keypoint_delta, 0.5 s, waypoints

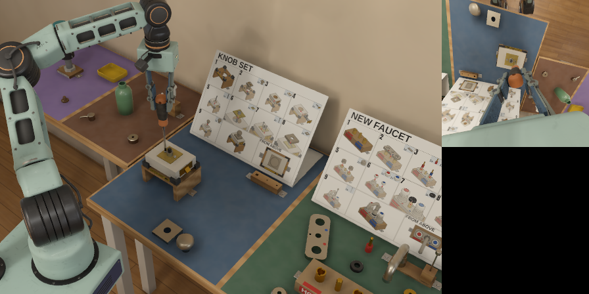R -156 866 1161, -1 100 -1, -99 -1 17, 31. Base. Camera 1963, 1 66 75, 100 -1 0

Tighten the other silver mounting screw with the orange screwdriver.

R501503504461500493536501507
